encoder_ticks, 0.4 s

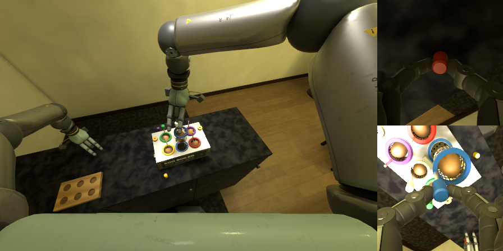R joints 119 1 -114 85 -71 39 10, 502 36 1201, -13 0 -99, -95 30 13, 11, tips 0 -15 143, 23 77 145, 0 14 146, -23 78 145. L joints 80 52 -125 42 -54 26 -32, 526 627 907, 0 -1 -100, 53 85 -1, 13, tips 0 16 145, 23 -79 145, 0 -15 146, -23 -78 145. Torso joints 889. Base. Head 0 52. Camera 132 4 1613, 62 0 -79, 0 -100 0
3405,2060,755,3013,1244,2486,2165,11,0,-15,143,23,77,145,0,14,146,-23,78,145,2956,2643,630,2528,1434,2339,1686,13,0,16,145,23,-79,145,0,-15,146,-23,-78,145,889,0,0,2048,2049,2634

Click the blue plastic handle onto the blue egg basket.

3309,2312,865,3166,1385,2363,2199,0,0,15,126,23,77,145,0,-34,110,-23,78,145,2955,2643,631,2528,1435,2339,1686,0,0,3,140,23,-79,144,0,5,138,-23,-78,145,890,0,0,2048,2048,2634
